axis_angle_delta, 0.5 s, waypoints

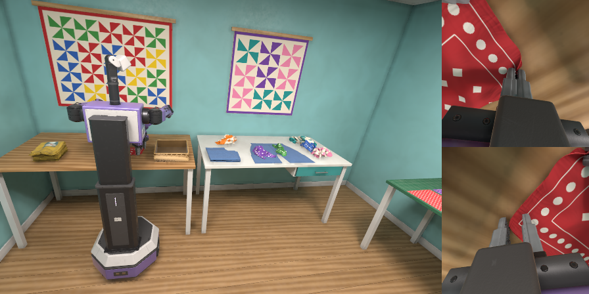R 500 -78 14, -5 5 -100, -72 69 8, 23. L 370 -57 14, 0 0 -100, -73 -68 0, 3. Base. Camera -1434 -418 881, 90 -19 -39, -17 -98 9

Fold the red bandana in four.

right position: -0.5 0.5 -0.4; rotation: 0.60 0.80 0.01 3.1; gripper: 1.1
left position: 0.1 0.1 -0.3; rotation: 0.67 0.75 -0.02 0.2; gripper: 0.6
base: 0.0 0.0 0.0
